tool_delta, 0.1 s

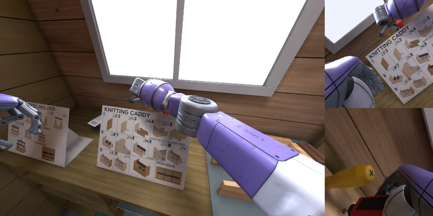R 5 358 535, 48 87 -14, 24 2 97, 36, tips 16 21 124, 20 72 125, 4 71 125, -13 71 122. L -336 192 183, 0 100 0, -31 0 -95, 32, tips 15 -23 124, 23 -70 125, 6 -70 125, -10 -40 66. Base. Head -16 32. Camera 527, 0 53 85, 100 0 0

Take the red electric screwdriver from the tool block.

R496501492500500500486t502535487i500478493m500488496r500493498 L500500500500500500499t500500500i500499501m500500500r500500500 B500500500
